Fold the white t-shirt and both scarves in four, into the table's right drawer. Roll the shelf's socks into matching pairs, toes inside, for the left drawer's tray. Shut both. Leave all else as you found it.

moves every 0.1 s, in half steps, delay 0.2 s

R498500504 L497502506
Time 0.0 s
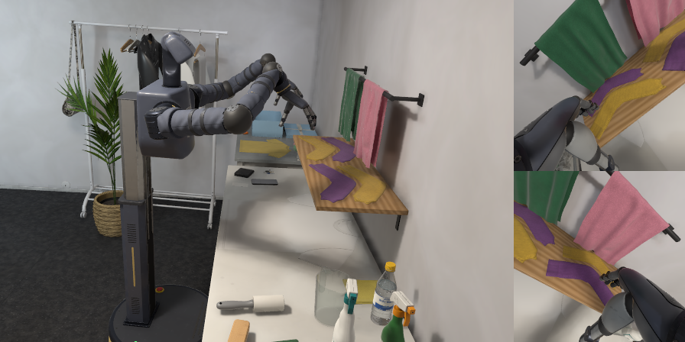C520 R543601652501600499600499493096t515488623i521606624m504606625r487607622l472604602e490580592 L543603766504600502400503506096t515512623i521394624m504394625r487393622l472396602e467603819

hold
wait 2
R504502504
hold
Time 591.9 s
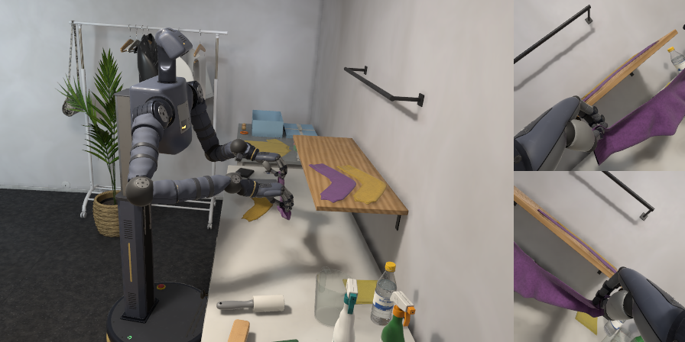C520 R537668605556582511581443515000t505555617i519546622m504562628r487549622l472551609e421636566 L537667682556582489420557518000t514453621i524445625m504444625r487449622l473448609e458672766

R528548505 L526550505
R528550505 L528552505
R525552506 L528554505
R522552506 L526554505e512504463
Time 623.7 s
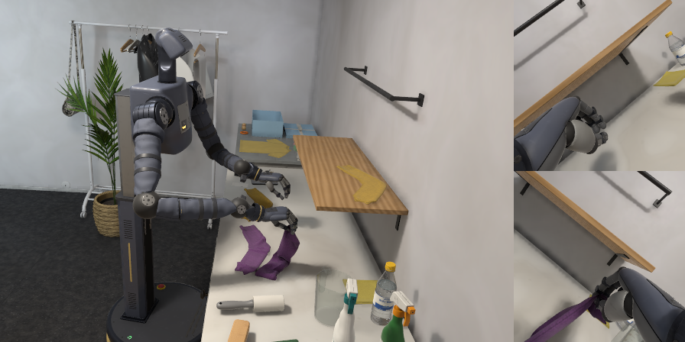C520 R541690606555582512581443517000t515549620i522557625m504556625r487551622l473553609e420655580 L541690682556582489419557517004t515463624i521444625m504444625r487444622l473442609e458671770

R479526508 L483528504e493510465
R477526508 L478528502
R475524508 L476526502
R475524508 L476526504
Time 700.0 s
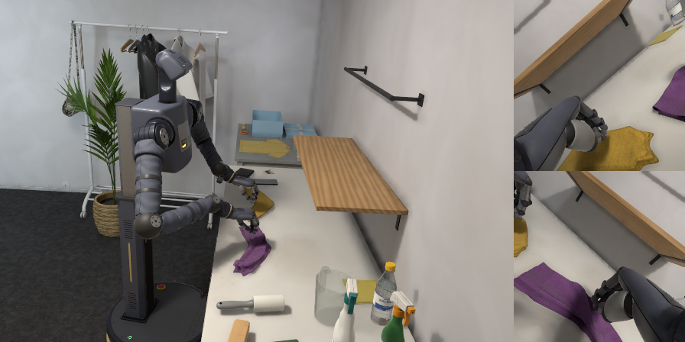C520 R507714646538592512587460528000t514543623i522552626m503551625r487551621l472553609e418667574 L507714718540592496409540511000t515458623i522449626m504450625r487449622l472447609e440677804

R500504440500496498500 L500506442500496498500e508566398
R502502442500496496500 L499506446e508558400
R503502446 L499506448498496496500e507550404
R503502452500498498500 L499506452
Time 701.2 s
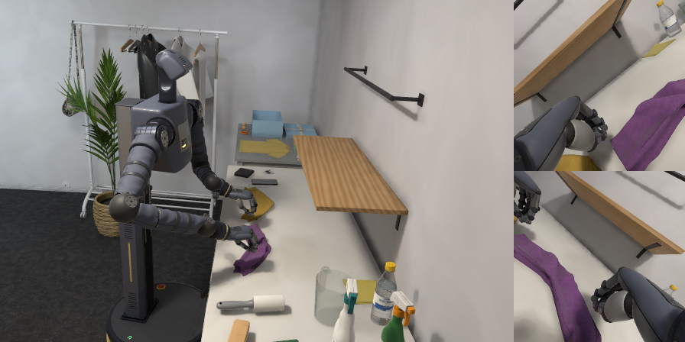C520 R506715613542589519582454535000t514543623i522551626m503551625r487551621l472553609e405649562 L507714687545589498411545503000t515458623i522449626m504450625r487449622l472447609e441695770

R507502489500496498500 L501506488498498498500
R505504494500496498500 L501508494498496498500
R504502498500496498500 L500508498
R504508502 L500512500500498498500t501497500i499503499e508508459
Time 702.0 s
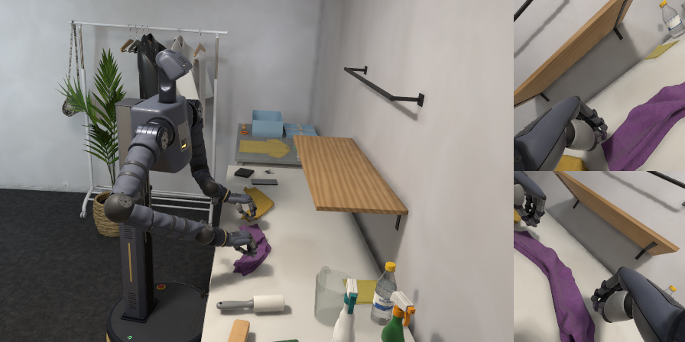C520 R505718608543588521579452538000t514543623i522551626m503551625r487551621l472553609e402651564 L507717682548587500413548500000t515458624i521448626m504450625r487449622l472447609e441696766

R504538504 L500538502
R504532504 L500534502
R502524504t502509497i499493498m501498499r500496500l500496500 L500526502
R502518504t504526488i498484493m501493497 L500522504i500503499
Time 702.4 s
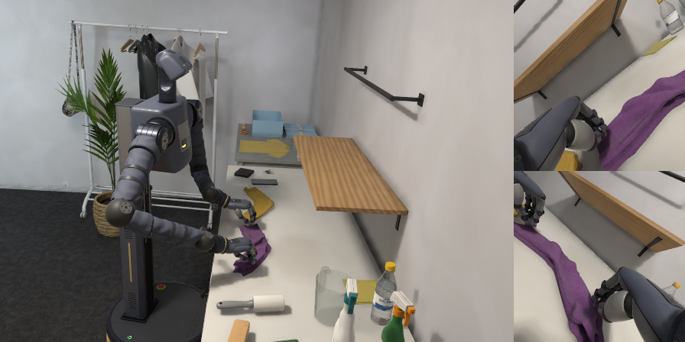C520 R505725608543588521579452538000t514543623i522551626m503551625r487551621l472553609e402657567 L507725682548587500413548500000t515458624i521448626m504450625r487449622l472447609e440697766

R504516504t507539476i496475487m501489494 L500520504
R504514504t508539474i498474485m501488493 L502518504
R504512504i502473486 L502514502t501491496i499509497m500503499r500504500l500504500
R502510504t510535476 L502512502t504474487i497518492m500507496
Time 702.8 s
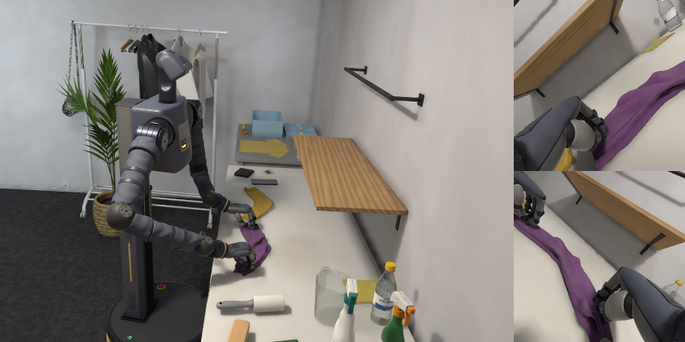C520 R505729608543588521579452538000t511548622i519551626m502552625r487547621l472549609e401660569 L507729682548588500412548500000t515458624i522448626m504450625r487449622l472447609e439697765

Rt509531478i498479488 Lt507461476i496527486m501511493
R502506502 Lt507462475m501511493
Lt507465477
Lt508471479
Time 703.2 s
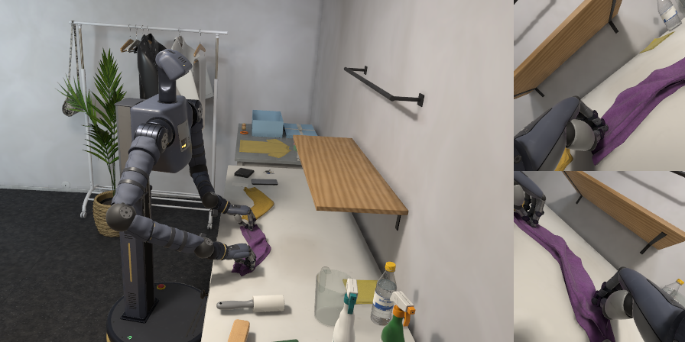C520 R505730608543588521579452538000t512553620i521546624m501552625r487547621l472549609e401661569 L507730682548587500413548500000t513449620i522453625m502452624r487452622l472451610e439697765

L500506502t507472480i496523487
R502506500500502502500 L502506498500502500500t507472480
R500506498500504502500 L504504496
R499506494 L505504492500502502500e514504463
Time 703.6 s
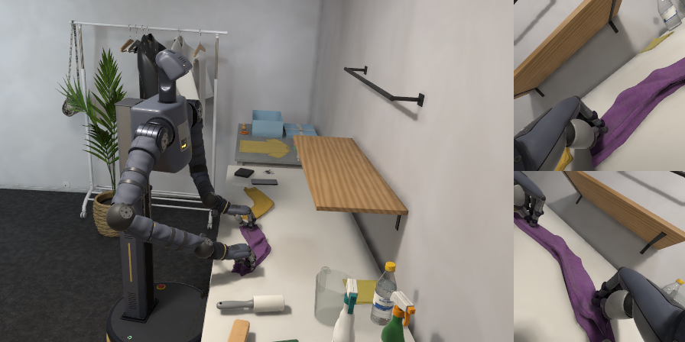C520 R505730608543588521579452538000t512553620i521546624m501552625r487547621l472549609e401661569 L507730682549587500413549501000t514446619i522453625m503451624r487453622l472451609e439697765

R497506490498502500500 L507504491500504502500
R495506485498504500500 L509504487
R495506485 L508506485498502500500
R494506483500504502500 L508504481498502500500
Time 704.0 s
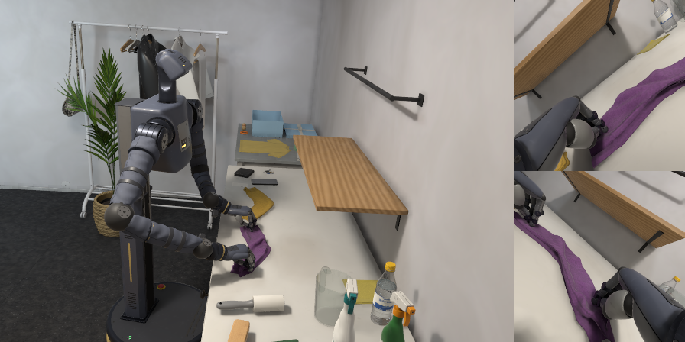C520 R504730605544588520580452536000t512553620i521546624m501552625r487547621l472549609e399661570 L508730679548588499412548502000t514446619i522453625m503451624r487453622l472451609e441697764

R492506481 L510504479500504500500
R492506479500504502500 L512506477
R492506475 L514504475500502500500
R494506481498502500500 L510504481
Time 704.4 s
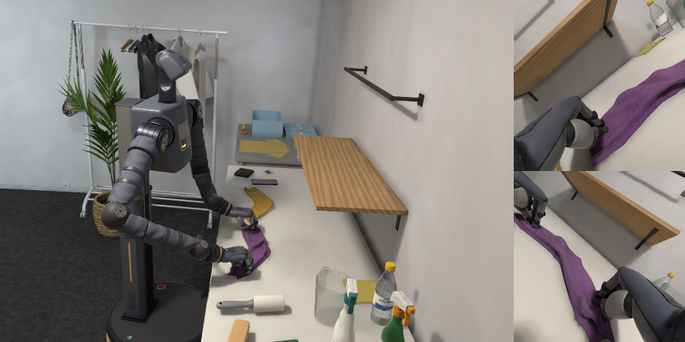C520 R502730601544588519581452534000t512553620i521546624m501552625r487547621l472549609e396660570 L510730675548588498413548504000t514446619i522453625m503451624r487453622l472451609e443697760

R497506492
L502504500
hold
hold
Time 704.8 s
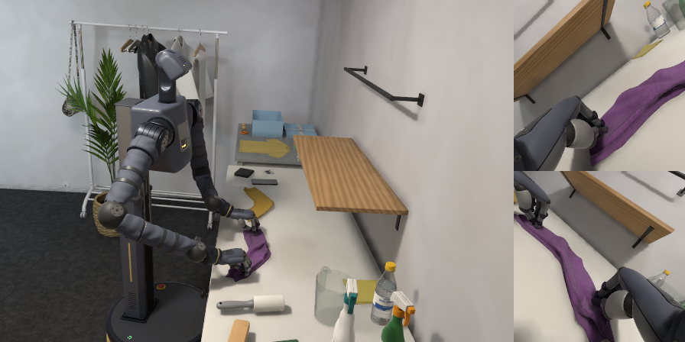C520 R501730598545588518581452533000t512553620i521546624m501552625r487547621l472549609e395659570 L511730672548588497413548505000t514446619i522453625m503451624r487453622l472451609e444697757

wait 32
R495506493500504502500 L509504493500504500500
R487506487500506502500 L516504483500506500500
R485506487500508502500 L518504482500508500500
R485506488500508500500 L518506482500508500500
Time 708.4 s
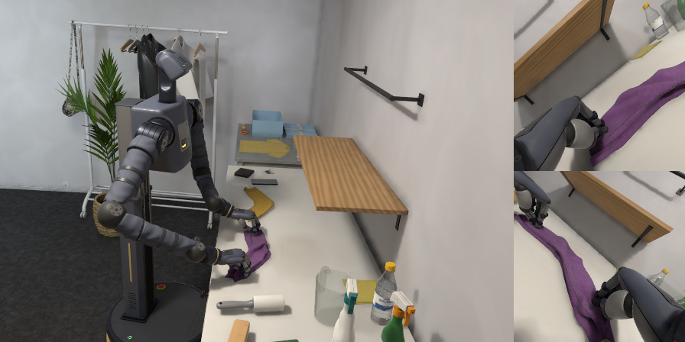C520 R500730597545588517582452531000t512553620i521546624m501552625r487547621l472549609e393659570 L512730670548588496413548506000t514446619i522453625m503451624r487453622l472451609e445697756

R485506490498508500500 L520504484500506500500
R484506494498508500500 L522504484500506502500
R484506498500510502500 L521504486498508502500
R484506502500510502500 L521504486498508500500
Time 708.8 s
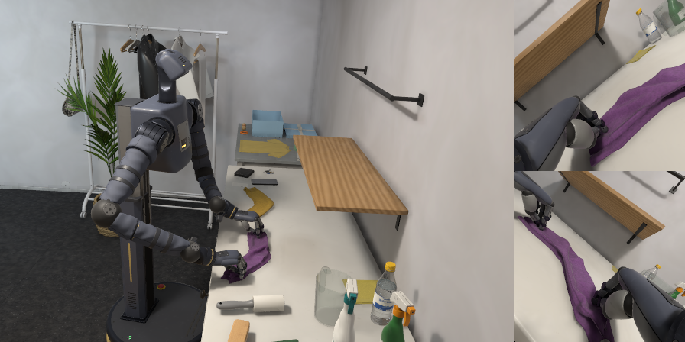C520 R496730594546588514584452527000t512553620i521546624m501552625r487547621l472549609e387660572 L516730666548588494413548511000t514446619i522453625m503451624r487453622l472451609e448696754

R483506506500510500500 L523504488500508500500
R483506506500510500500 L523504488500508500500e528494465
R481506506500510502500 L525504490500508500500
R481506508498510502500 L525504492500508500500
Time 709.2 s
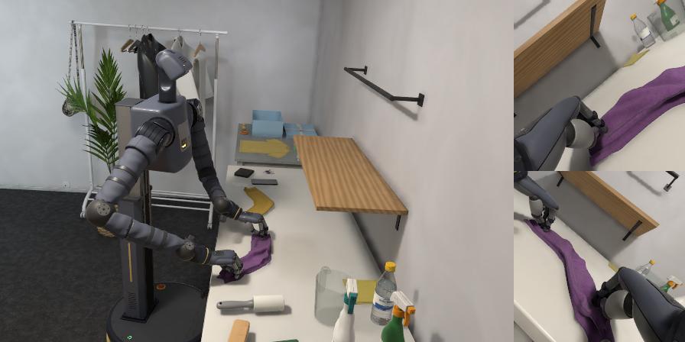C520 R493730594547588511585452520000t512553620i521546624m501552625r487547621l472549609e382661576 L521730662547588491414548516000t514446619i522453625m503451624r487453622l472451609e453695753

R483506510500510500500 L525504492500510500500
R483506512500510500500 L525504492500510500500
R482506516500512500500 L527504493500510500500
R484506521498512502500 L527504495498510500500
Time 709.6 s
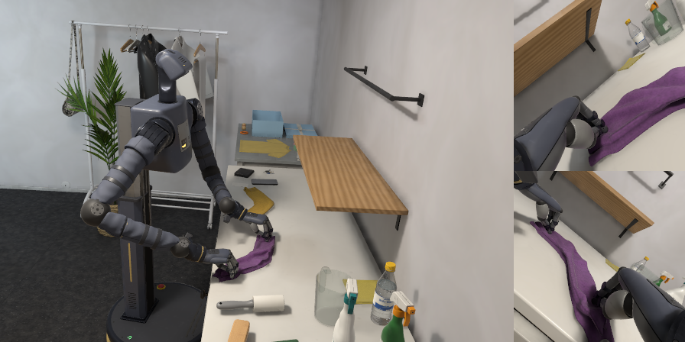C520 R489730595547588508587452514000t512553620i521546624m501552625r487547621l472549609e376664580 L526730659547588488415548522000t514446619i522453625m503451624r487453622l472451609e457694753

R483506527500512502500 L527504495498510500500
R485506529500512500500 L527504495500510500500
R485506529500512500500 L527504495500510502500
R487506529500512502500 L527504495500510502500
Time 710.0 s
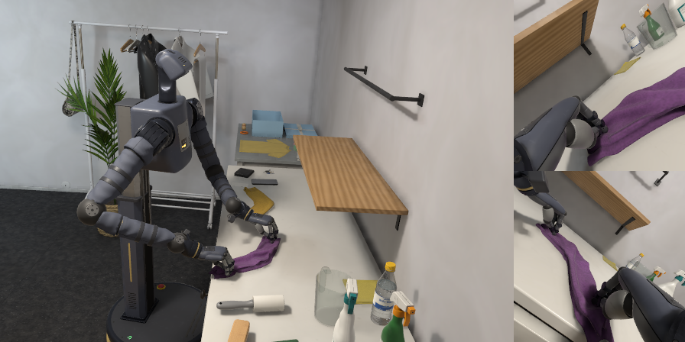C520 R485730599548588503588452506000t512553620i521546624m501552625r487547621l472549609e370667588 L531730657546587484417549528000t514446619i522453625m503451624r487453622l472451609e462692753

R487506529500512502500 L525504492500510500500
R489506529500512500500 L525504490500510500500
R489506531498510500500 L525504490500510500500e528486465
R489506531498510500500e483508534 L523504490498508500500e528486465
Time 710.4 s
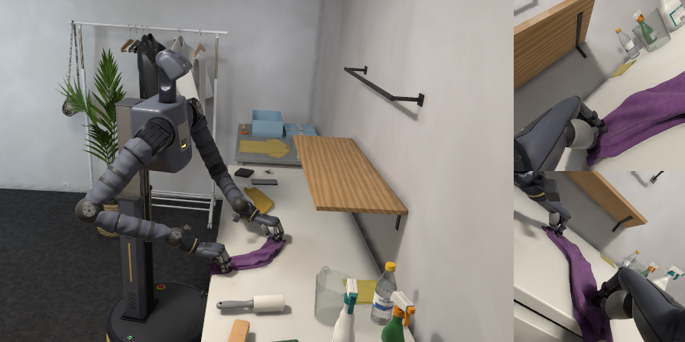C520 R482730604548588499588452498000t512553620i521546624m501552625r487547621l472549609e365672598 L537730655544588481420548535000t514446619i522453625m503451624r487453622l472451609e466690752

R491506531500512500500 L523504490500508500500
R493506531500512502500 L523504488500510500500
R495506534500512502500 L523504486500510500500
R495506534500512500500 L521504486500510500500
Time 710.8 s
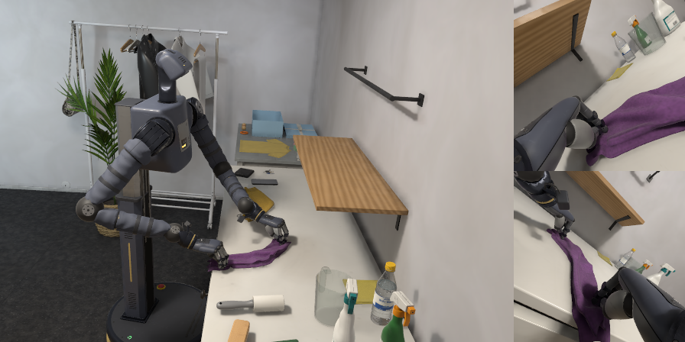C520 R480730610548588495587452491000t512553620i521546624m501552625r487547621l472549609e361675608 L541730652543588478422548540000t514446619i522453625m503451624r487453622l472451609e471688751

R495506532500512500500 L519504486500510500500
R495506532500512500500 L519504486498510502500
R497506534500512500500 L520504484498510502500
R499506532500510502500 L520504484500510500500
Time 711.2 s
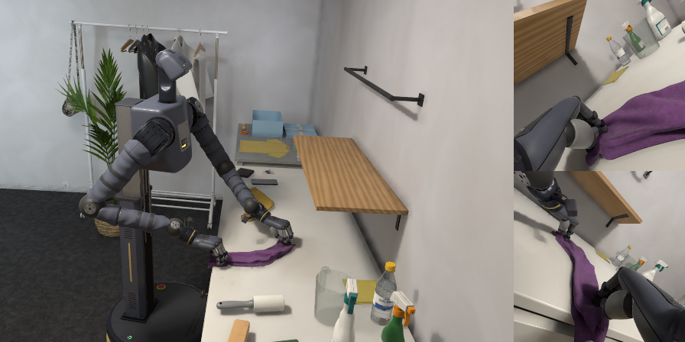C520 R479730615547588490586452483000t512553620i521546624m501552625r487547621l472549609e359678622 L546730648541588475425548546000t514446619i522453625m503451624r487453622l472451609e475685749

R500506522500506502500
L504504498
hold
hold
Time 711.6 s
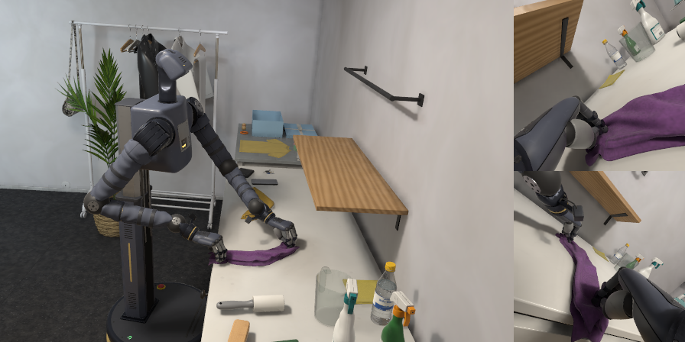C520 R479730619546588488585452479000t512553620i521546624m501552625r487547621l472549609e359680631 L548730646540588473428548549000t514446619i522453625m503451624r487453622l472451609e478684747

L502504502
R500506504
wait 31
R496506504 L498504504500512500500
R492506503 L494504503500522500500
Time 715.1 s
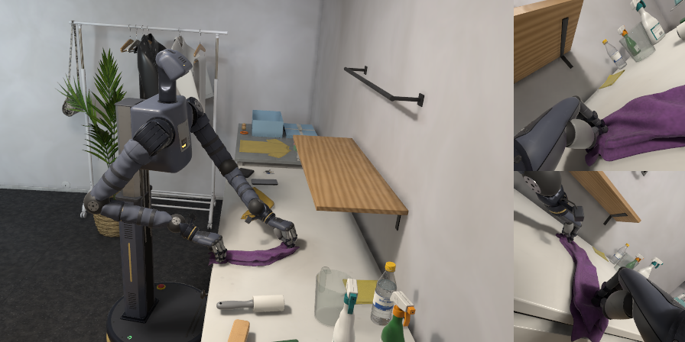C520 R479730619546588488585452479000t512553620i521546624m501552625r487547621l472549609e359680631 L548730646540588473428548549000t514446619i522453625m503452624r487453622l472451609e478684747

R492506503 L496504504500526500500
R494506503 L496504504498526502500
R494506501 L496504504500526502500
R494506501 L496504502500524500500
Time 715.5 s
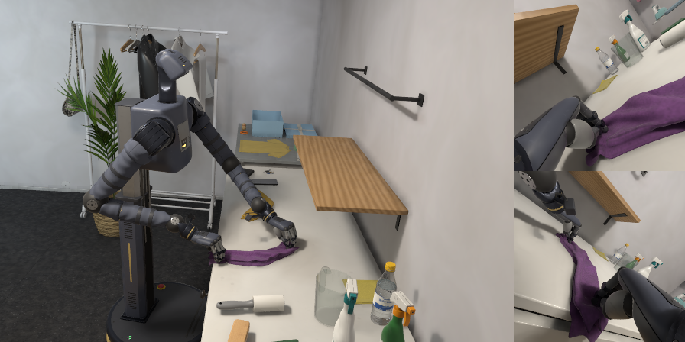C520 R478730619546588488585452479000t512553620i521546624m501552625r487547621l472549609e358679632 L547730646535587466437548561000t514446619i522453625m503451624r487453622l472451609e482680752

L500504502500522500500
L500504502500518500500
R500506504
R500504504 L500502504
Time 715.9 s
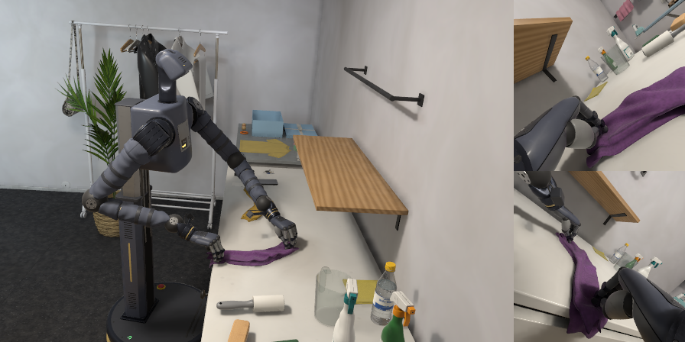C520 R477730619546588488585452479000t512553620i521546624m501552625r487547621l472549609e357678632 L546730645529588461448548571000t514446619i522453625m503451624r487453622l472451609e488675754

R500494504 L500494502
R500486504 L502484502
R502478504 L502478502
R500476504t509531479m504488494 L500476502
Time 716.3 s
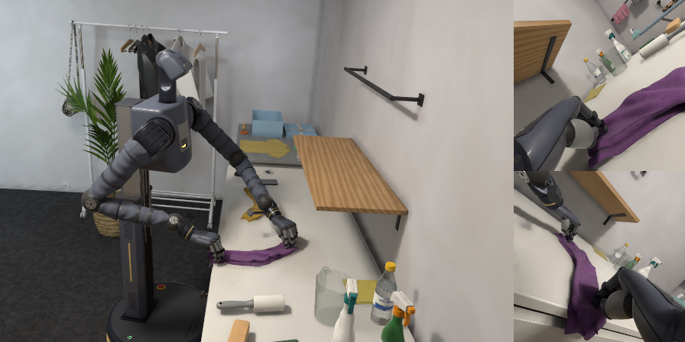C520 R477728619546588488585453479000t512553620i521546624m501552625r487547621l472549609e357678631 L546728646529588461449548571000t514446619i522453625m503451624r487453622l472451609e489673756

R498482504500498496500t507521487i498486492m503491495r500502501l500502500 L498478504500502502500
R495488506499496492500t504502499i500499498m502497498r500506501l500505500 L493482507
R489492505497496490500t502483504i500514503m500506500r500514501l499512501 L488484515t506475482i497519489m502510495r500496500l500496500
R483492504497494488500t502485504i500509502m501503500r500507500l500506500 L482488522502500500500t504481487i498515492m501507496e514482497
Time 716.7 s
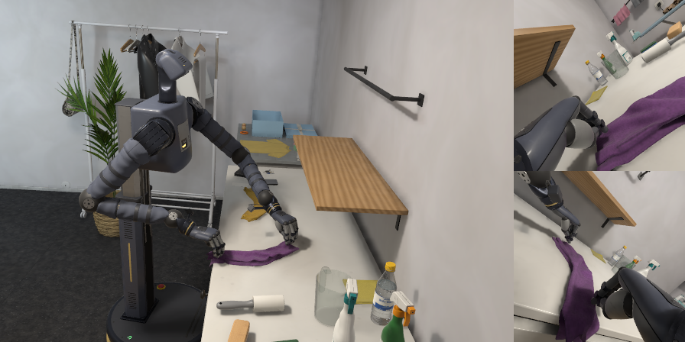C520 R476724619549587489584450480000t513553620i522546624m503553625r487549622l472551609e355676630 L546723646528588461449548571000t514446619i522453625m503451624r487453622l472451609e492670758

R478494504499494488500t501478504i502515503m500510501r501508499l500510500 L475486530502502502500t503488493i499511496m501505498e514482505
R474496503499494488500t502484504i501510502m500503500r500502499l501503499 L470486535t502497497i501506498m502502499r500499500l500499500e509488513
R472496503497494488500t501484501i500513500m500510500r500510500l499510500 L464488541502500502500t500505500i501502499m501501500
R469496505497492488500t501496500i499503500m501502500r500504500l500504500 L462490544t499511504i498495502m501499501
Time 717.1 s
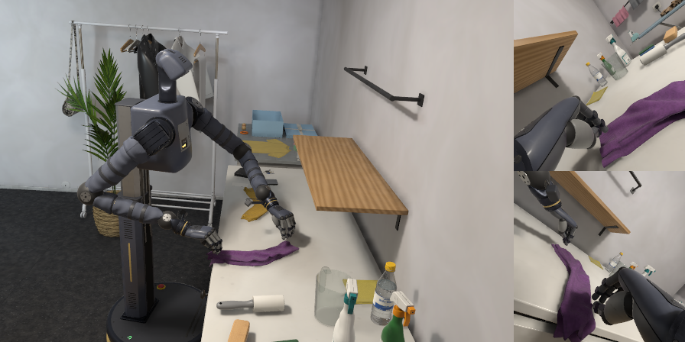C520 R472721619557582490580442484011t514534624i523560626m503561626r488559621l472562609e350672639 L540719652527588462449547572000t514445618i525455624m503452624r487449622l472447609e493667766

R469498505497492488500t501490500i499510500m501510500r500510500l500510500 L459492546502502502500t498509504i499496502
R472500503497494490500t501497501i499503500m500503500r500503500l501504500 L459492546t498508503i500497501
R474500503499494490500t501491501i499509500m500509500r500510500l500510500 L459494546
R478500504499494488500t500497501i500502500m500502500r500503500l500503500 L460498544502500502500t497509502i501498501
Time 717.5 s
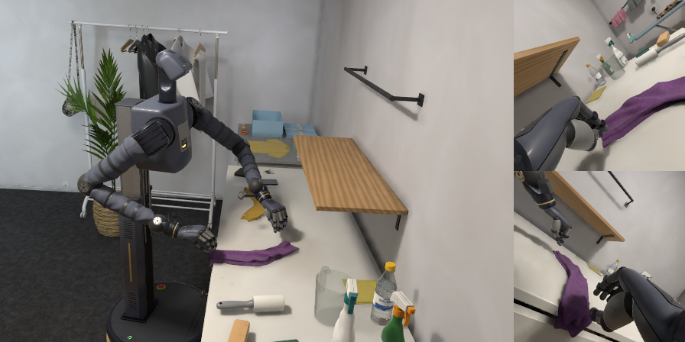C520 R466720619564576491575435490028t515526624i521568626m504568625r488568621l472570609e348668649 L532716661526589463449545573000t514448618i523452625m504451625r487449622l472447609e490666778

R483502504499494488500t500492500i500508500m500508500r500509500l500508500 L464500541
R488504503499494490500t500498500i500501500m500502500r500501500l500501500 L466502539t496509502i502497501
R492506503499496492500t500494500i500506500m500507500r500506500l500506500e501506474 L470502537500502502500t496509502
R494506503499496494500t500498500i500501500m500502500r500501500l500501500e499508466 L470504535502502502500
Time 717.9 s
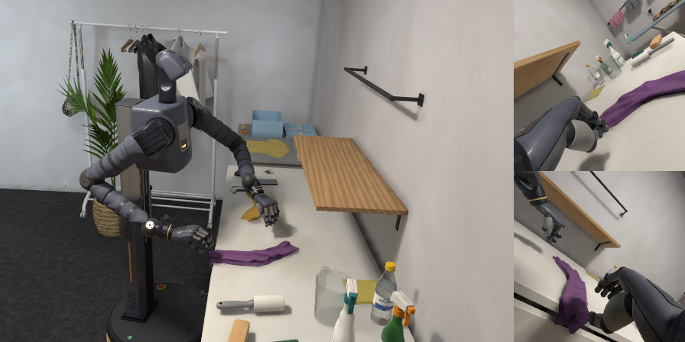C520 R462719619571570493570429493041t515519625i521575626m504575626r487575622l473577610e348667654 L523715670525590464449544574000t514449618i524452625m504452625r487449622l472447609e484665787

R496510504499496494500t500495500i500505500m500505500r500505500l500505500 L471506533i502496501e504496500
R496512504501496494500t500498500i500502500m500501500r500502500l500502500e501510466 L469506533t495509502
R496512504500496496500t500495500i500505500m500504500r500505500l500505500 L471506533502502502500
R496514504500496496500t500498500i500502500m500502500r500502500l500502500 L471508533m499497501
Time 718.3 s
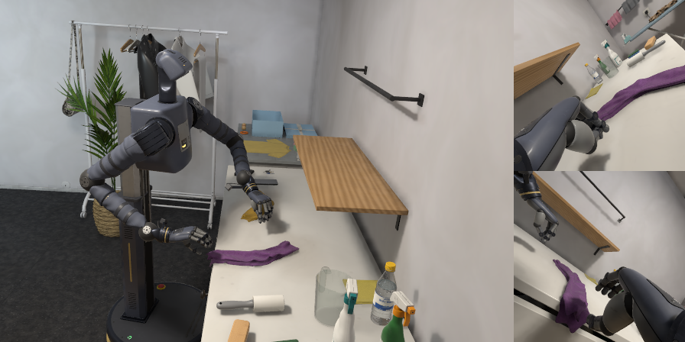C520 R461721619575566495566425496048t515515625i521578626m504579626r487579622l473581610e348667653 L517716677524590465449543575000t514450617i525453625m504453624r487449622l472447609e481663794

R496518504499496494500t500496500i500504500m500504500r500504500l500504500 L471508533
R495518506499496494500 L471510533
R495520506500496496500t500496500i500504500m500503500r500504500l500503499 L473512534500502502500
R497522506500496496500t500496500m500503500r500503500l500502500 L473512534502502502500
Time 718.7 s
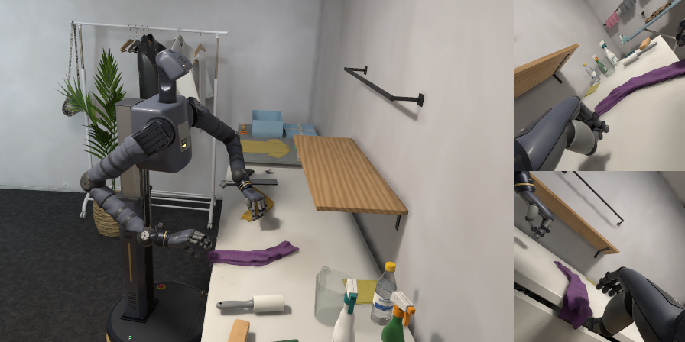C520 R460723620577563497563423498055t515512625i521582626m504582626r487583622l472586610e349669652 L510717684523591466450541576000t514450617i524454624m503453624r487449622l472447609e475662801

R500524504501496494500i500503500m500503500r500503500l500503500 L473514534
R500526504501496494500t500497500i500503500m500504500r500503500l501501500 L471514531
R498526504498496496500l500502500 L471518533500500500500
R498524504498498496500 L473518530502500502500
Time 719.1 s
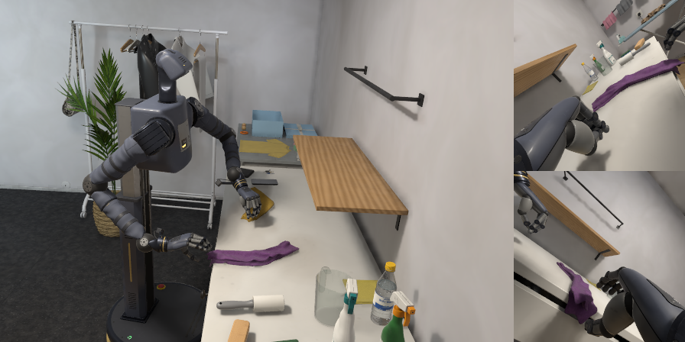C520 R460728620580560499560420499063t515508625i521586626m504586626r487586622l473589609e352672651 L504719691522592466450540577000t514450617i524454624m503453624r487449622l472447609e470661806

R500516504 L484512519
R502508504 L497508510500500500500
Li502494502
L502504502
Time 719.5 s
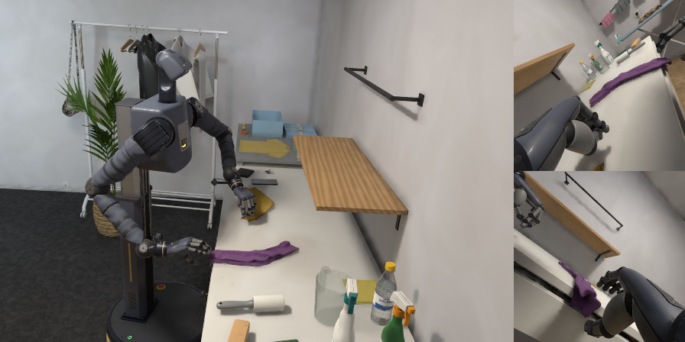C520 R460731620581558500558419500065t515507625i521587626m504588626r487588622l473588609e354674651 L500721694521592467450539578000t514450617i524454624m503453624r487449622l472447609e466660809

hold
hold
R498502504500498500500 Lm500498501
R498500504 L502502502
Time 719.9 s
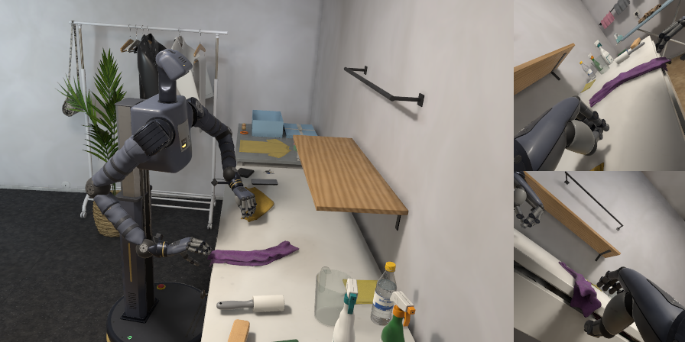C520 R460731620581559500559419500065t515507625i521587626m504588626r487588622l473588609e354674651 L500721694521592467450539578000t514451617i526450626m503453624r487449622l472447609e466660809

R498500504
hold
hold
R510512505t500497500i500503500m500502500r500503500l500504499e507514469
R518520506t500495500i500505500m500504500r500505500l500506498e512520457
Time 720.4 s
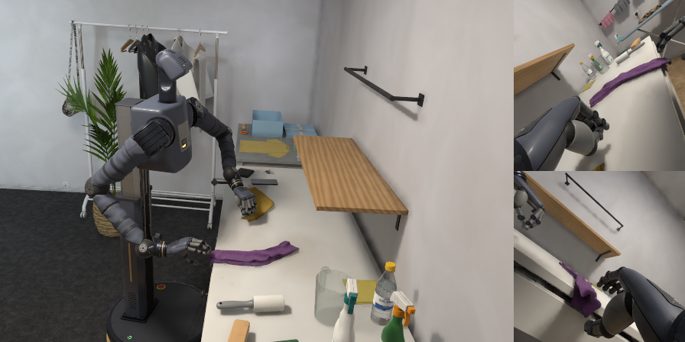C520 R460731620581558500558419501065t515507625i521587626m504588626r487588622l473588609e353674651 L500720694521592467450539578000t514451617i526449626m503453624r487449622l472447609e466660809

R522520504e516520455
R522516504t500496500m500503500r500503500e516518459
R524512504e516518461
R526506505i500501500m500502500e514518461 Li501500500
